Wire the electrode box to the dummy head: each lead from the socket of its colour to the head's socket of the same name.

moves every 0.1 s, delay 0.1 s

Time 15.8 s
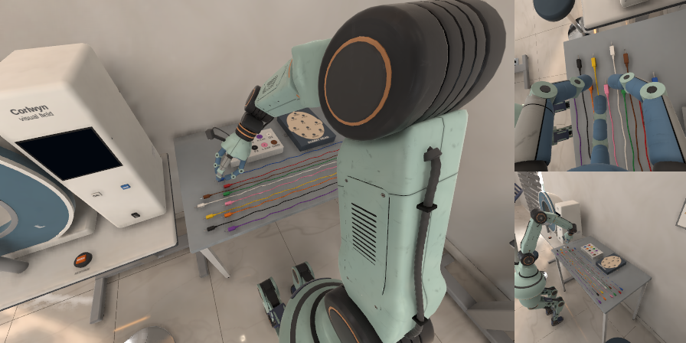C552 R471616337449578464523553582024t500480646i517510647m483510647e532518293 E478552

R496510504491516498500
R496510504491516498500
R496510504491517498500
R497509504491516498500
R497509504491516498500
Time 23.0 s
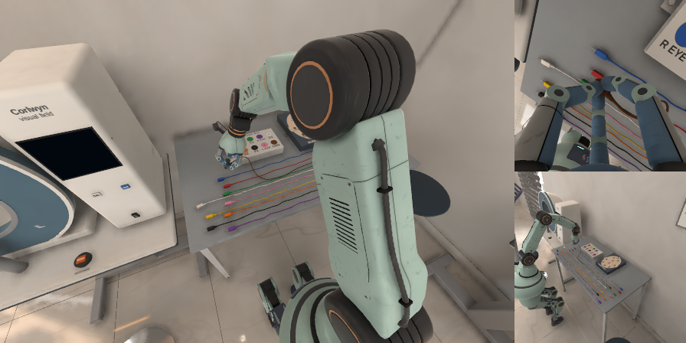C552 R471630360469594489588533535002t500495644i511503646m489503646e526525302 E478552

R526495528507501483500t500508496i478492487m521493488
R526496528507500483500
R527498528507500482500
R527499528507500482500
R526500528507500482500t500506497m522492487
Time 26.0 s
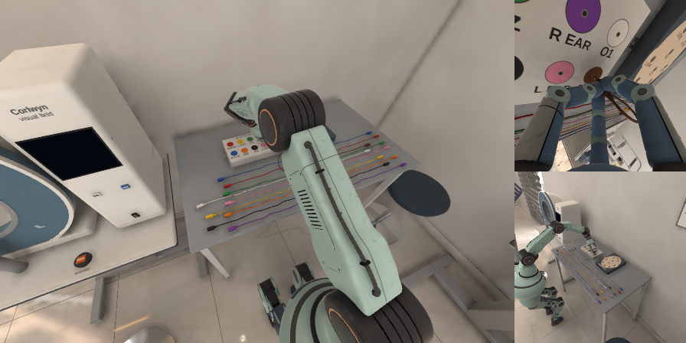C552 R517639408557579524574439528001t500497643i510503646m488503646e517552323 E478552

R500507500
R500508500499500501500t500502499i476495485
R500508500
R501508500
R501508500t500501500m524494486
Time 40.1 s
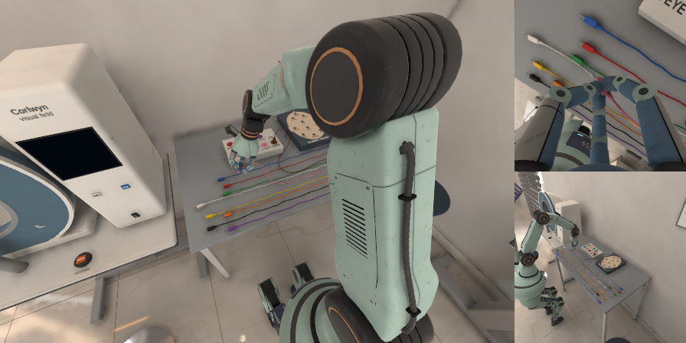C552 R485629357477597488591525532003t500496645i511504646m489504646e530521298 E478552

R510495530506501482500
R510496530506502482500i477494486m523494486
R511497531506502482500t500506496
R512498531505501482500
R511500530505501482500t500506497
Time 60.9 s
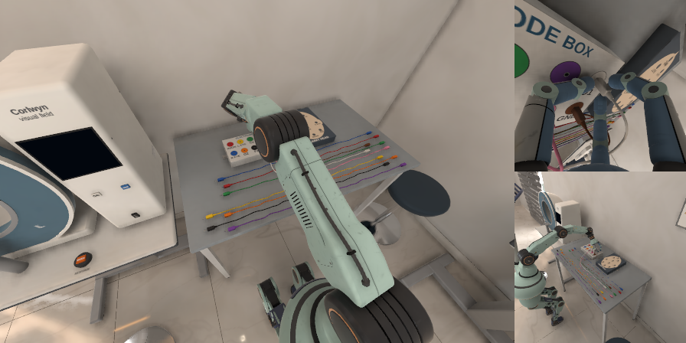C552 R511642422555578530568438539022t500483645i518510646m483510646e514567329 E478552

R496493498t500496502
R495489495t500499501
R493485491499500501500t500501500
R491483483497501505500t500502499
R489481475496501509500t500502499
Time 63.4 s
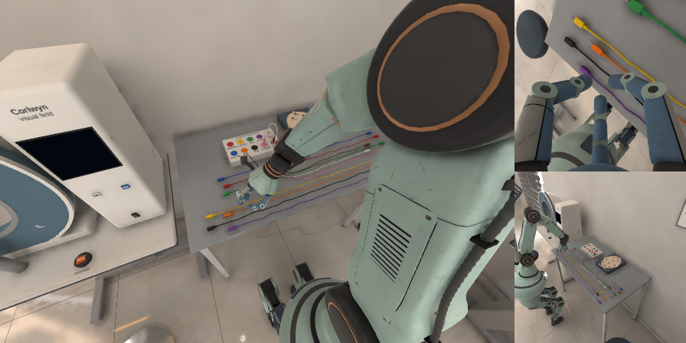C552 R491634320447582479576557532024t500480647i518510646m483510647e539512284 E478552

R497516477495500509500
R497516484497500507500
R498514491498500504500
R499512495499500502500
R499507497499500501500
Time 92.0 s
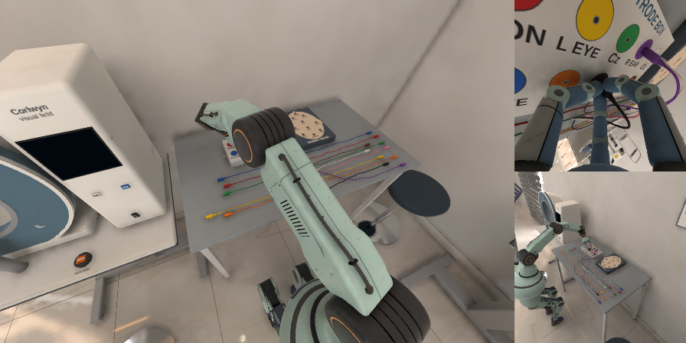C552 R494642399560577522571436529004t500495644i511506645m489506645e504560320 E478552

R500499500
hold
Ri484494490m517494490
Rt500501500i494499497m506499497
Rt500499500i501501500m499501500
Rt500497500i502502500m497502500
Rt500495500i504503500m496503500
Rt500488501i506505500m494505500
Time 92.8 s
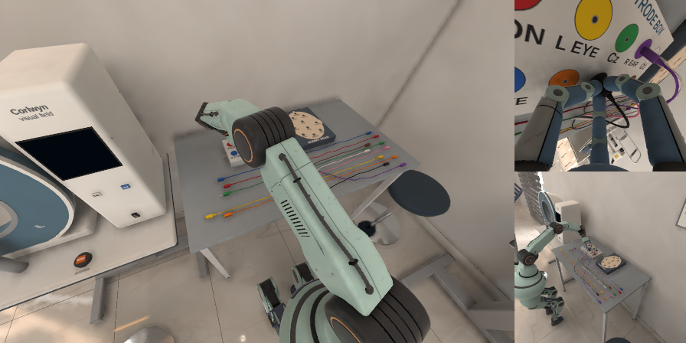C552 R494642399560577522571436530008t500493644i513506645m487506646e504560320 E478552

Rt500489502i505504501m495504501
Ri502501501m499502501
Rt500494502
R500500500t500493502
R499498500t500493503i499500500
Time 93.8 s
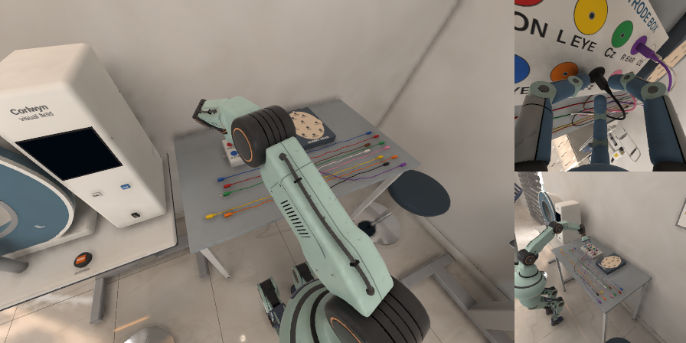C552 R492638398560577522571436530026t500477648i517510646m483510646e504558319 E478552

R492490487496500510500
R493492484495500513500
R494493481494500516500t500501500
R495494479494500517500
R496496479493500517500
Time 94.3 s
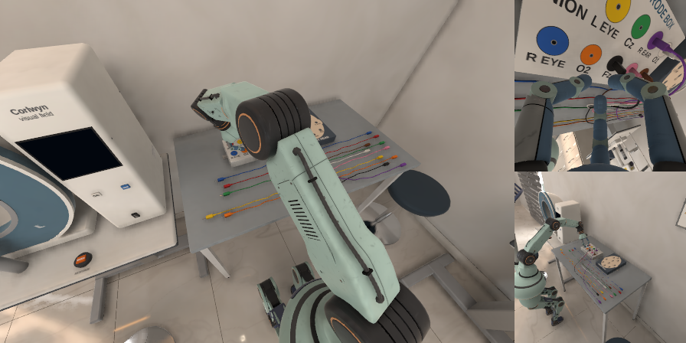C552 R488634390546587517581451533024t500479647i517510646m483510646e509546314 E478552

R496497479493500517500
R497498479493501517500
R498499478493501517500
R499500478493500517500
R498501478493500517500
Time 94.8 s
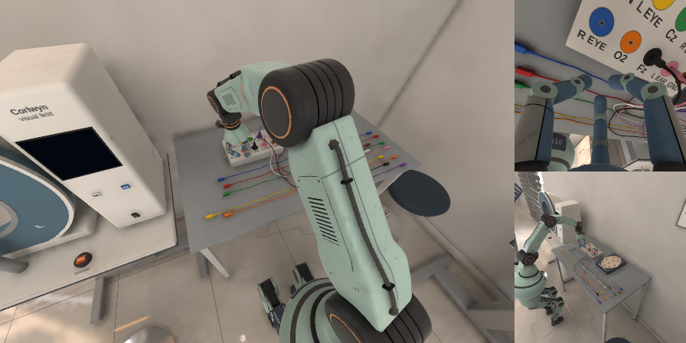C552 R485633377513599504592486537024t500480647i517510646m483510646e518534308 E478552

R499502478493500517500
R499502478493500517500
R499503478494500517500
R499504478494500517500
R500505478493500517500
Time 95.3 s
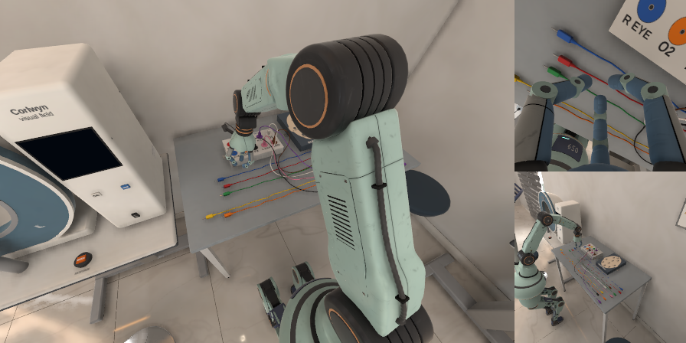C552 R483634365482598492591520537024t500480647i517510646m483510646e527526303 E478552

R500506479493500516500
R499507479493500516500
R499508479493500516500
R499509481494500516500
R499509484495500514500
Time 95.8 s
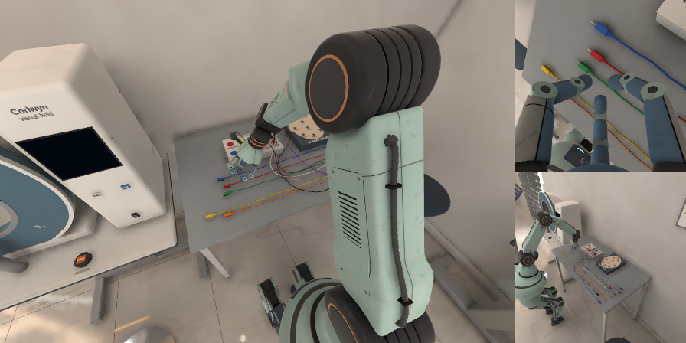C552 R482637352453586481580551532024t500480647i517510646m483510646e532525303 E478552

R499509486495500512500
R499509489496500510500
R499509491497500508500
R499510494498500505500
R498510495
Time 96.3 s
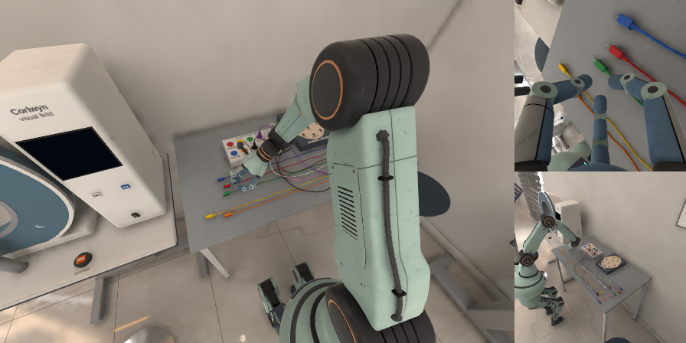C552 R481641345436573475567569527024t500480647i517510646m483510646e534528308 E478552

R499507497499500501500
hold
hold
hold
R496502500
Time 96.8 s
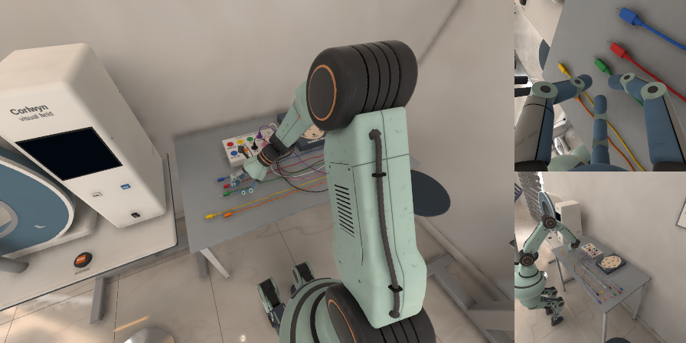C552 R480644344434571474566571526024t500480647i517510646m483510646e534530310 E478552

R491504500
R489507501500499500500
R489509501
R492511500
R495511500
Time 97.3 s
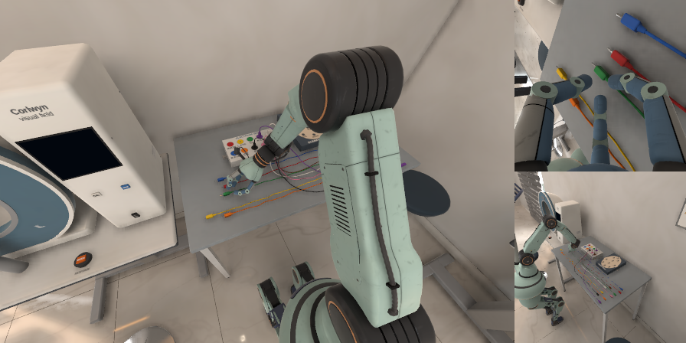C552 R476647344434571473565571526024t500480647i517510646m483510646e531532312 E478552

R493510498
R491507496
R490503496
R491502496
R494503498
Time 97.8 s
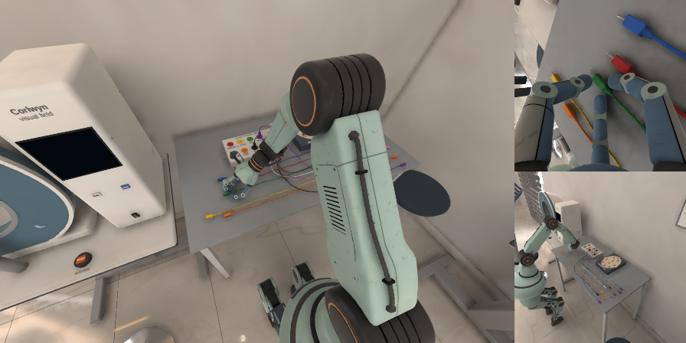C552 R472651343434571473565571526024t500480647i517510646m483510646e529535314 E478552

R497505499
Rm499501501
Ri501502501
Rm498504502
Ri502503502
Rt500505500i498500502m503501501
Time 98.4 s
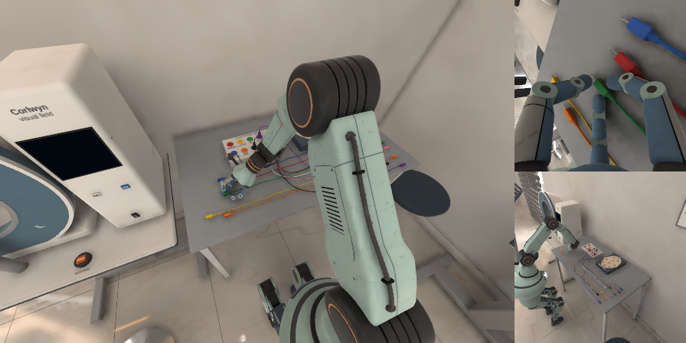C552 R470652343434571473565571526021t500480647i516508645m484507646e528535314 E478552

Ri497500501m504500501
Rt500505500i496499501
R500502500t500505500i495499500m505499500
Rt500505500m505499500
Rt500505500i500502500m500502500
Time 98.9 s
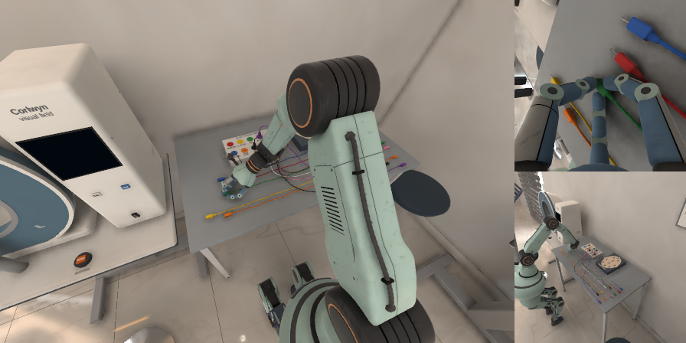C552 R470652343434571473565571526011t500487647i513505647m487505647e528535314 E478552

Rt500505500
Rt500505500
Rt500503498i494499498m506499498
Rt500506496i489496495m511496495
R500501500t500504497i491496496m509496496
R500497500t500505497i491497496m509497496
R501492500t500505497i490496495m510496495
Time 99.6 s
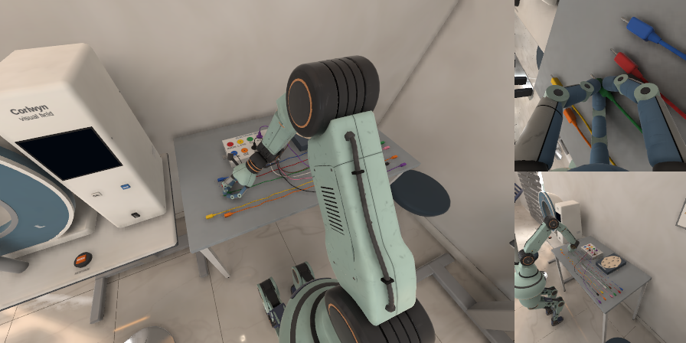C552 R470652342434570473565571526006t500492646i512505646m488504646e528535314 E478552

R501488500t500505497i489496494m512496494
R501485500i487495494m513495494
R502484501t500505497i486495493m514495493
R503486501t500506497i485494492m515494492
R502488501i484494491m516494491
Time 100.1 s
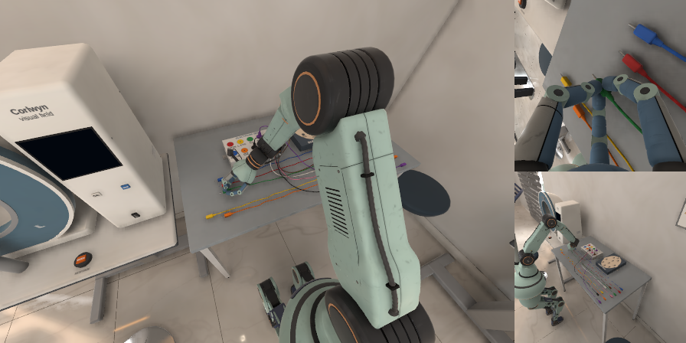C552 R470647342434571473565571527005t500494645i512505646m489504646e529531311 E478552

R502491501t500507496i483493490m517494490
Rt500507496i482493489m518493489
Rt500508496i481493489m519493489
R500500500i480492488m520492488
Ri479492488m521492488
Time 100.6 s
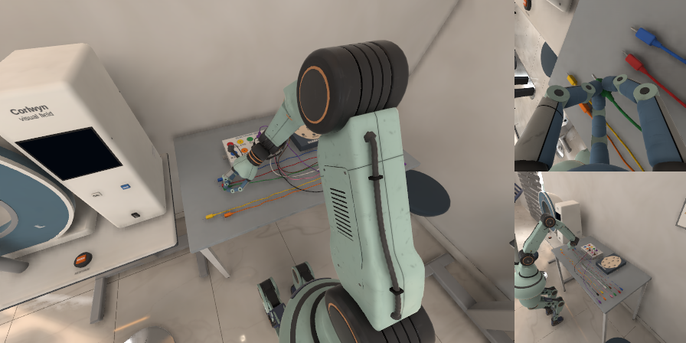C552 R472642343434571473565571526003t500495644i511504646m489504646e530529309 E478552

Rm521492487
R500499500i479493487m521493487
R500494502501500499500
R500489505502499497500
R501486509503499494500
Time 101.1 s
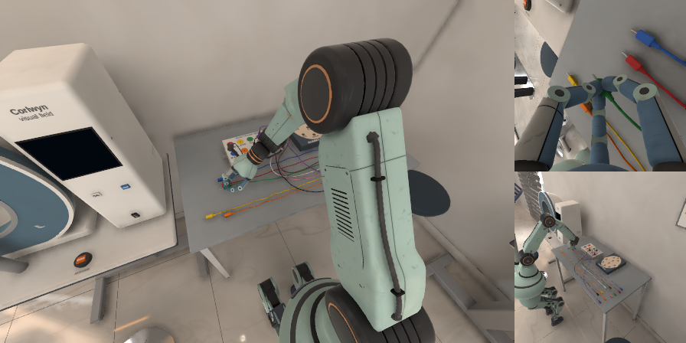C552 R472640344435572474566570527003t500495644i511504646m489504646e530529308 E478552

R502485514505499491500
R503485519506498488500
R504486524507497486500m522493487
R504488527508497485500
R505489529509498484500
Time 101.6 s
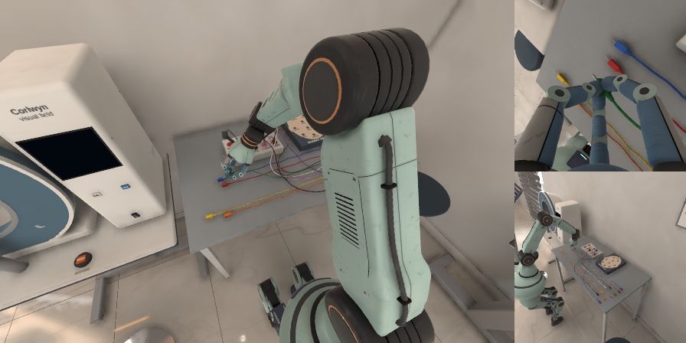C552 R474633354452586480577552537003t500495644i511504646m489504646e530525303 E478552

R505490528509498484500t500507496i478494487m522494487
R505491529509498484500
R505492530509497484500
R505494530509497484500i478494487
R505495530509497484500m522495487
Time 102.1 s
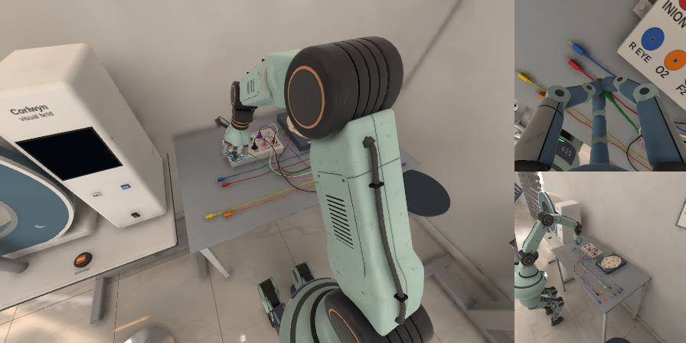C552 R477629368478597492586523546003t500495644i511505646m489504646e526527304 E478552

R505496529509497484500t500506497
R505497529509498484500
R505498529509498484500
R506499530509497484500
R506501530509497484500
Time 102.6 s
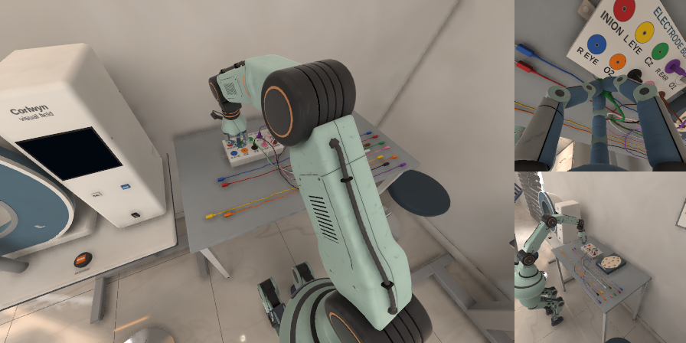C552 R481627385507599508585489551003t500495644i511505646m489504646e518535310 E478552

R506502530509497483500i478495487
R506503529509497483500t500505497
R506505527509497485500
R506507524508497486500
R505508522507498487500m523495487
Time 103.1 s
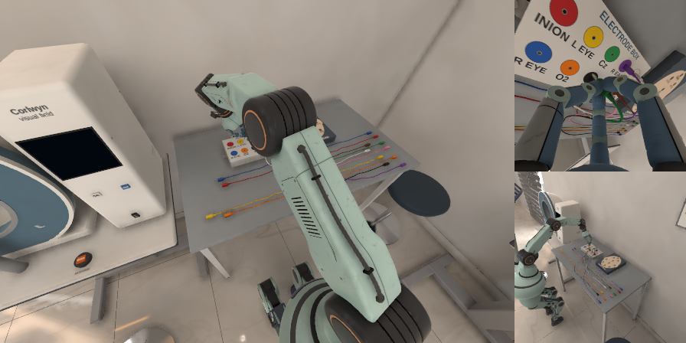C552 R485628403537589527573455551003t500495644i511505646m489504646e510548316 E478552

R504509519506498489500
R505510516505498491500t500504498
R505511512504499493500i477494486m523495486
R504511509
R502510505
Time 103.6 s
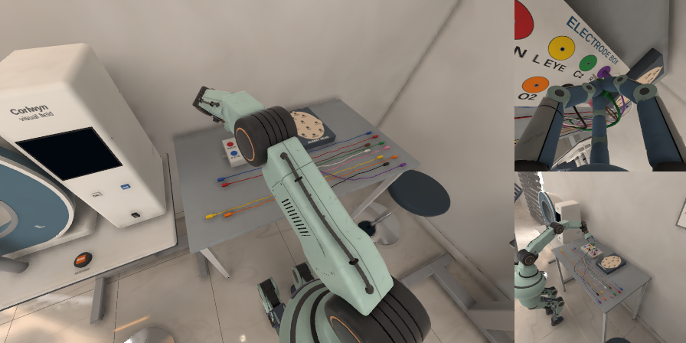C552 R488633412550579535563439548003t500495645i511505646m489504646e505560321 E478552

R502505502
R501502500
hold
Rt500503498
R500501500500500499500
R499503500i477495486m524495486
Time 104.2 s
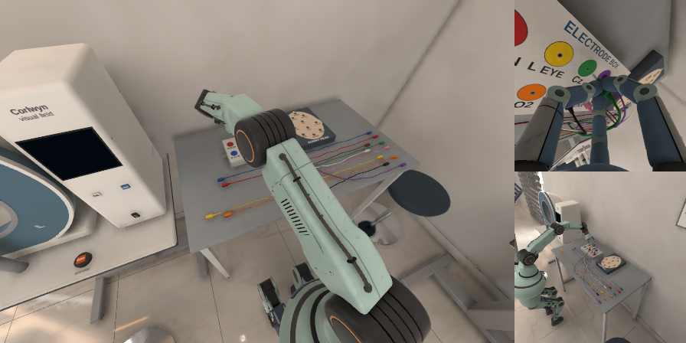C552 R489635413550579536563438548003t500495645i511505646m489504646e505562322 E478552

R499506499500500499500t500503499
R499506499
R500506500
R500506500
R500506500
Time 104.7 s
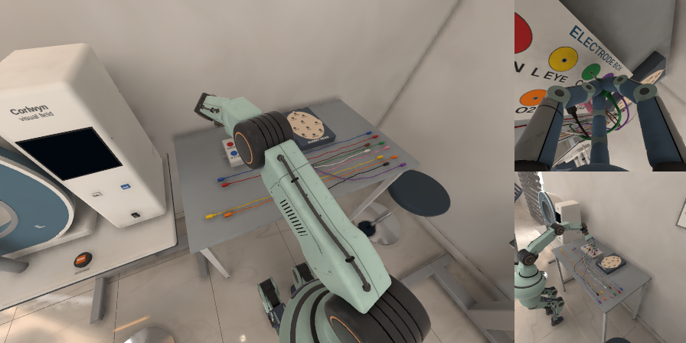C552 R488638413551578536562437548003t500494645i511505646m489504646e504564322 E478552

R500506500
R500506500
R500507500
R500508500
R501509501i476494485m524495485
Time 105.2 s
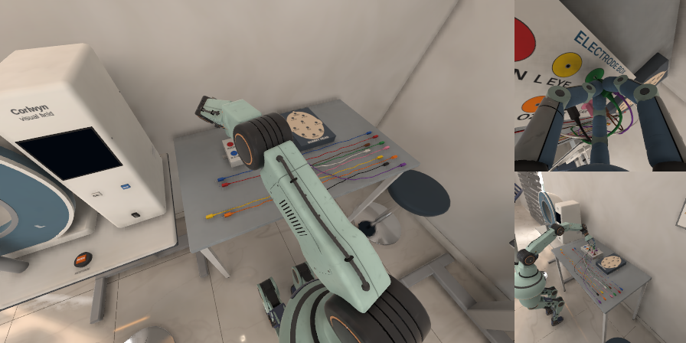C552 R488640413551578536562437547003t500495645i511505646m489505646e504565323 E478552

R501509501
hold
hold
Rm524494486
hold
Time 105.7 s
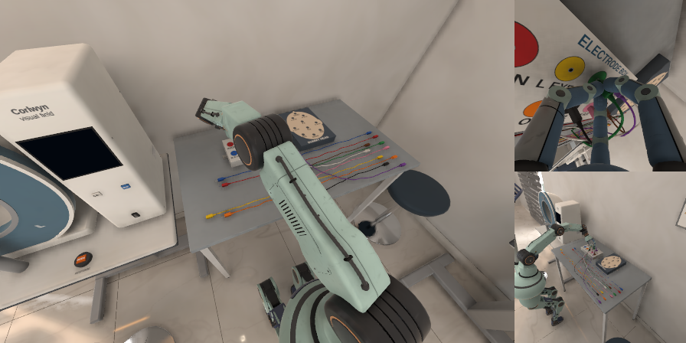C552 R488641413552578536562437547003t500496644i511507646m489506646e504566323 E478552

Rt500501500i482493490m518493490
R501503501t500501500i493498497m507498497
R501500501t500499500i501500500m499501500
R501498501t500497500i502502500m498502500
R500495500t500495500i503502500m497502500
R500493500
R499493500t500498500
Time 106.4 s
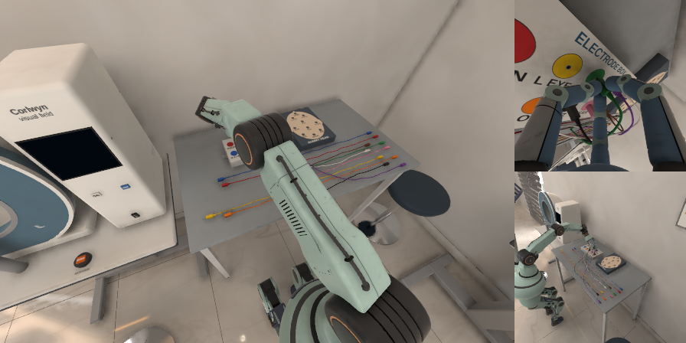C552 R488640413551578536562437548009t500493644i514508646m486508646e504565322 E478552

R500494500t500496501i498499500m501500500
R500494500t500494501i499499500
R500496500t500494501
Rt500496501
Rm500500501
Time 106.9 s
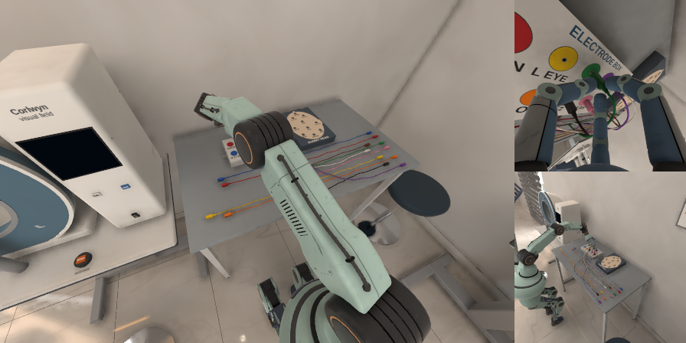C552 R488637413551578536562437548015t500486645i514508646m486508646e504564322 E478552

Rt500498501
Rt500503501i497498501m504498501
Rm505497500
Rt500505500i496498500m505497499
Rt500505500i495497500m506496500
Rt500505500i495497500m505497500
Rt500505500i495497500m500500499
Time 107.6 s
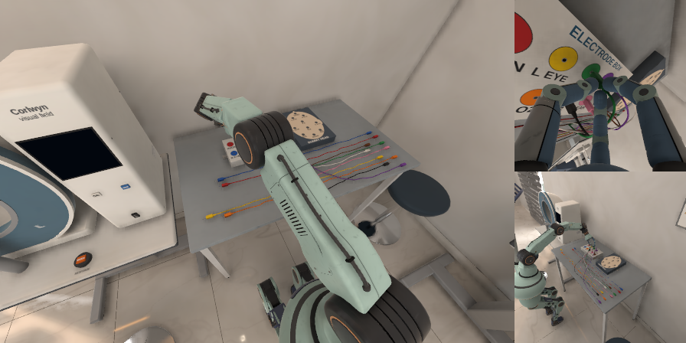C552 R488637413551578536562437548007t500489647i511506647m490506647e504564322 E478552

Ri497499499m502499499
R500503500t500503498i493496496m508495496
R500505500t500504497i491495494m511494495
R500506500i492495495
R500508500i491495495m511494494
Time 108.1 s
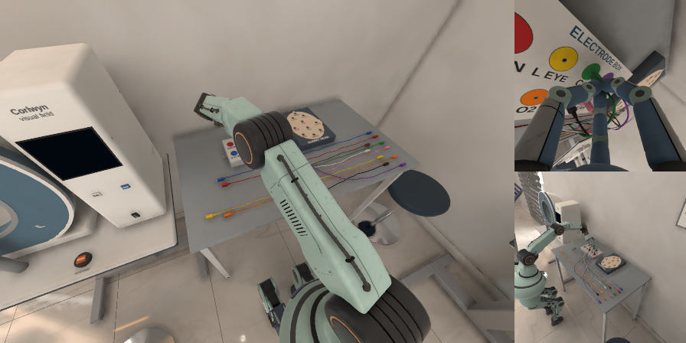C552 R488637413551578536562437547000t500495646i508505647m491505648e504564322 E478552

R500510500
R500511500
R501513500
R501514501
R501515501
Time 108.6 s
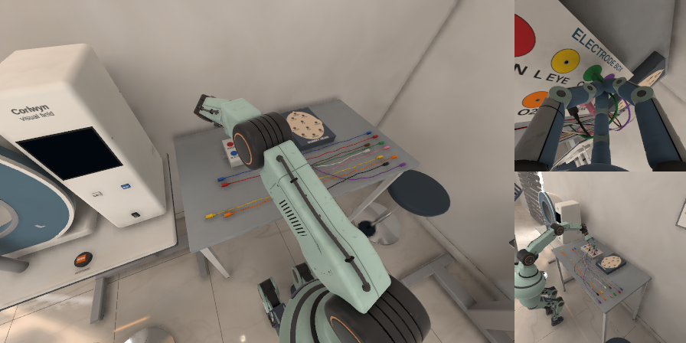C552 R488638413552577537562437547002t500496644i509507648m492508648e504564323 E478552

R501513501
R501513501m511491494
hold
hold
R501508501
R501503502
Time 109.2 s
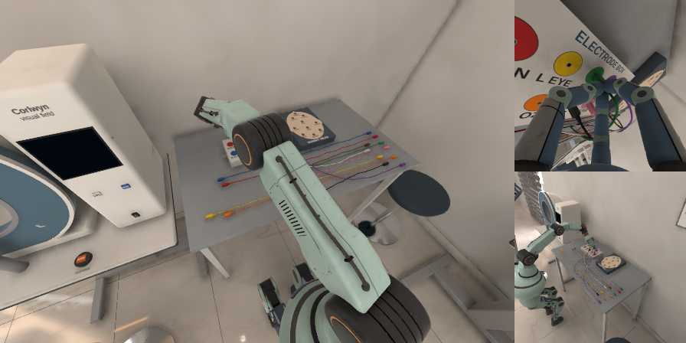C552 R488639413552577537561436547002t500496644i509508648m491508648e503565323 E478552

R501498502
R501494501t500499501i494495497m508494496
R500495500t500502499i492495495m511494494
hold
Ri492496495
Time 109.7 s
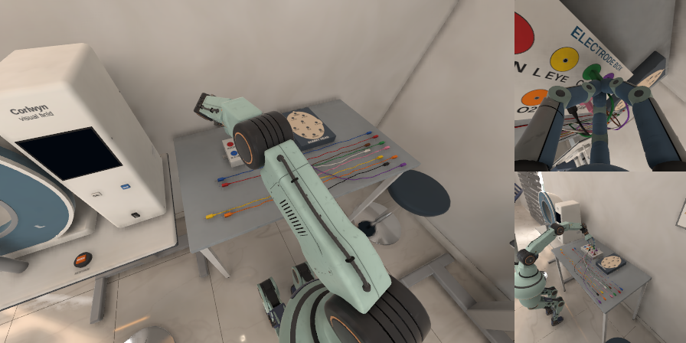C552 R488637413552578536562437548000t500495645i507503646m492504647e504564322 E478552

Rt500505498i491495495m511494494
Rm512494493
Rt500500498i495497496m506497495
Rt500492500i504502499m497502498
Rt500487501i510506500m491506499
Rt500488502i510506501m490507500
Rm492505501
hold
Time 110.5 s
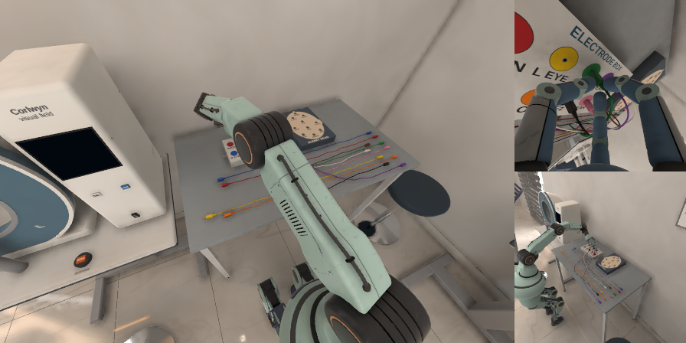C552 R488637413551578536562437548016t500483646i514508646m487507646e504564322 E478552

hold
hold
R500499500
R500496500
R499494499
R497493497
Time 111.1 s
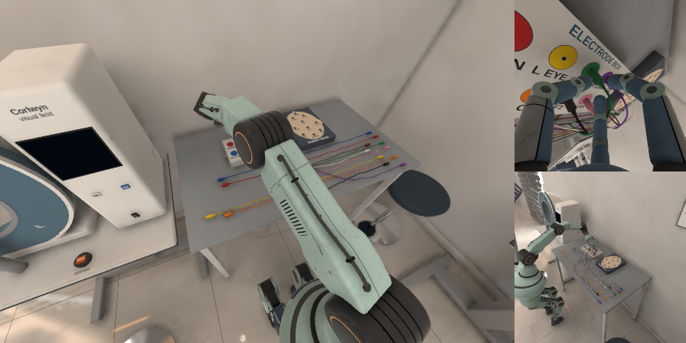C552 R488636413551578536562437548023t500480647i517510647m483510646e504563322 E478552

R494491492
R492490487499500501500
R493491481497501505500
R494491475495502510500
R496493470493502513500
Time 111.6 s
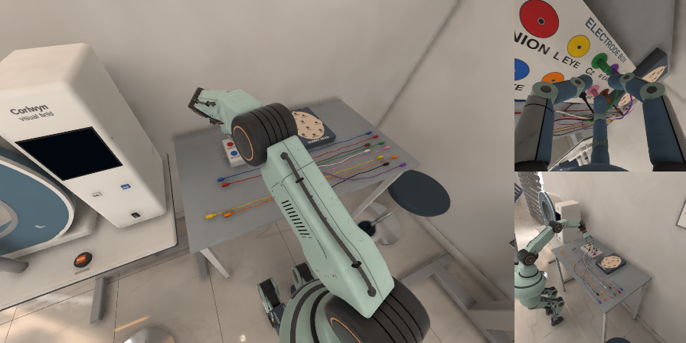C552 R485632407549580534564440548023t500480647i517510647m483510646e504557319 E478552

R498495467492502515500
R499496465491503516500
R500497464491503516500
R500499463491503516500
R501500463491503516500
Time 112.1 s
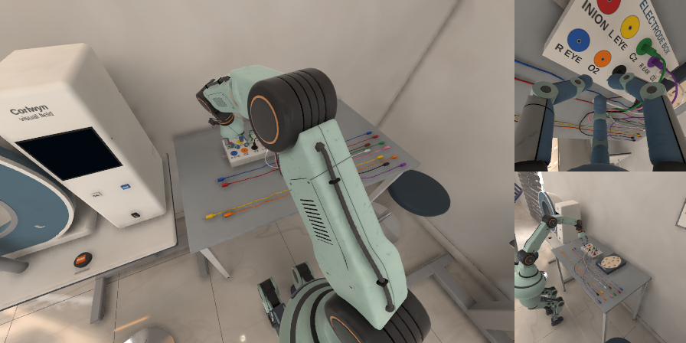C552 R483629387524595519580470552023t500480647i517510647m483510646e513538310 E478552

R502501464491503516500
R502502464491503516500
R502503464490503516500
R502504464490503516500
R503505465491503516500
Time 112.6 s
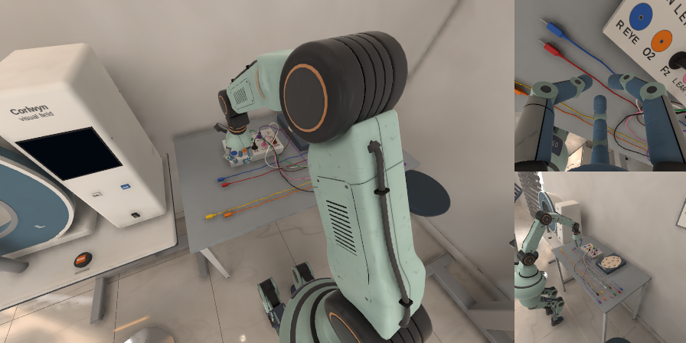C552 R483630366495600502587503550023t500480647i517510647m483510646e524525301 E478552

R503505464491503516500
R504506463491503516500
R504507464491502516500
R503509464491502516500
R503509465491503516500
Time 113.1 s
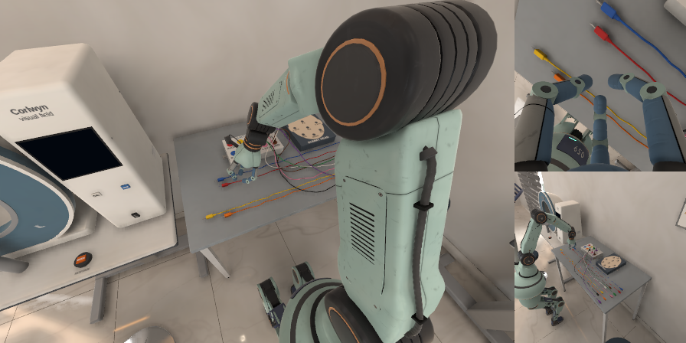C552 R484633346466593487583536542023t500480647i517510647m483510646e532519294 E478552

R503510466491503515500
R503511468492502515500
R502511472493502513500
R501510476494502511500
R501510480495501509500
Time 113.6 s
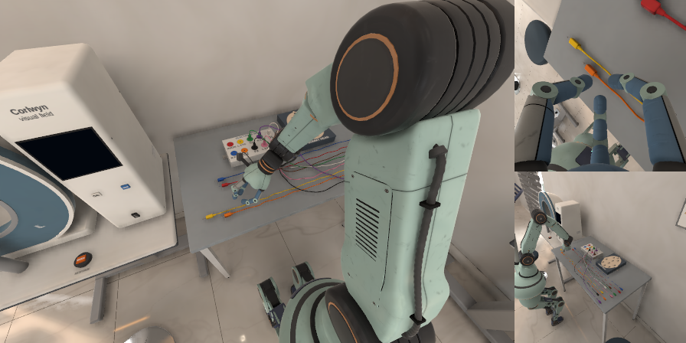C552 R485638328442578477572562531023t500480647i517510647m483510646e536518294 E478552

R500511484496501508500
R499511489497501505500
R499510492498500502500
R500506496
hold
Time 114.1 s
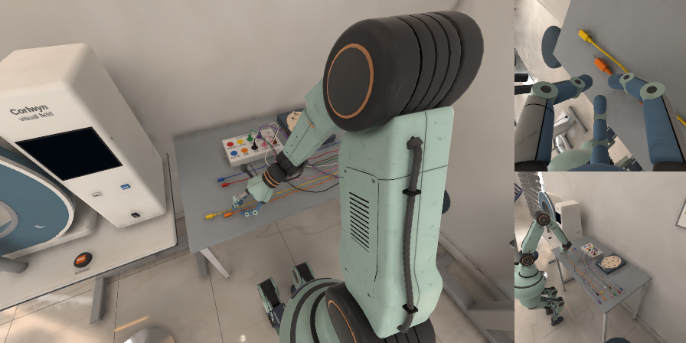C552 R485643321434571474566571526023t500480647i517510647m483510646e536521300 E478552

hold
R500500500
R499501500
R495502499
R490503499
R485505498
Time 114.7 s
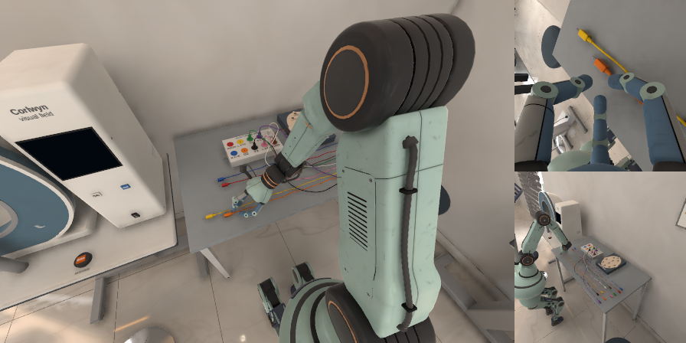C552 R483644321434571474566571526023t500480647i517510647m483510646e535522300 E478552

R481507497
R481509497
R484510497
R491511498
R496512499
